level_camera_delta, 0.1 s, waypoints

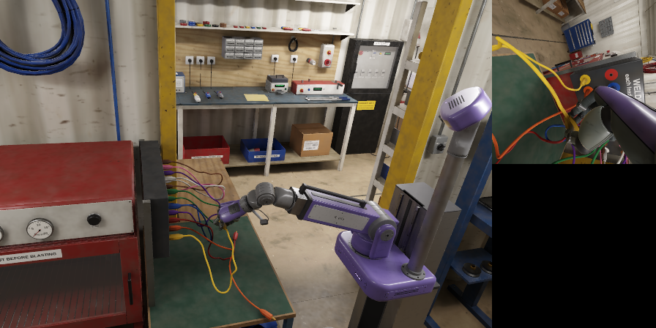R -22 853 1157, -23 85 47, -91 -2 -41, 15, tips 12 31 122, 23 61 123, 5 62 123, -8 28 64, -17 31 56. Base. Camera 1157, 3 45 89, 100 -8 0

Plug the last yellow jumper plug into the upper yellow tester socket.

R464453521502453498486t506529487i498487496m500484493r500500499l501500501 B500501500
